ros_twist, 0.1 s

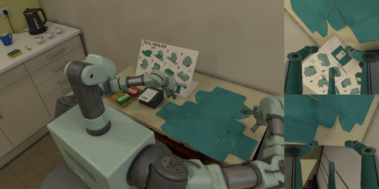R 701 -272 113, 47 18 -87, 88 -20 43, 80, tips 0 -48 147, 41 24 146, -41 24 146. L 685 200 127, 72 -3 -69, -69 11 -72, 80, tips 0 48 147, 41 -24 147, -41 -24 147. Base. Camera -177 -408 951, 53 56 -63, 66 -74 -11

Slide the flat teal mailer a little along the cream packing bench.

right_twist: {linear: {x: 0.084, y: -0.006, z: -0.148}, angular: {x: 0.00, y: 0.00, z: 0.00}}
right_gripper: {position: 0.080}
right_thumb: {thumb_x: 0.000, thumb_y: 0.000, thumb_z: 0.000}
right_index: {index_x: 0.000, index_y: 0.000, index_z: 0.000}
right_middle: {middle_x: 0.000, middle_y: 0.000, middle_z: 0.000}
left_twist: {linear: {x: 0.088, y: 0.006, z: -0.154}, angular: {x: 0.00, y: 0.00, z: 0.00}}
left_gripper: {position: 0.080}
left_thumb: {thumb_x: 0.000, thumb_y: 0.000, thumb_z: 0.000}
left_index: {index_x: 0.000, index_y: 0.000, index_z: 0.000}
left_middle: {middle_x: 0.000, middle_y: 0.000, middle_z: 0.000}
cmd_vel: {linear: {x: 0.000, y: 0.000}, angular: {z: 0.00}}
